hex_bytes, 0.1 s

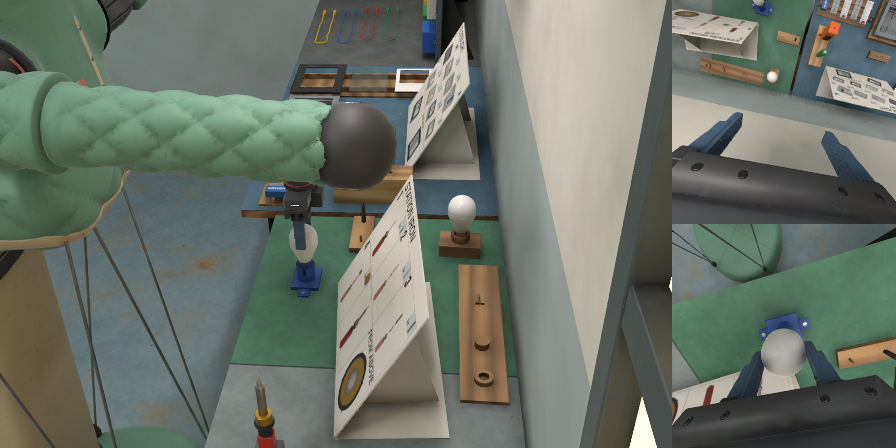R -103 917 1336, 0 100 0, 14 0 99, 56. L 263 398 1498, 0 100 0, 10 0 99, 110. Camera 1037, -2 56 83, 100 4 0

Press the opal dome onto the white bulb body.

800800800800800800547800800800800800800000
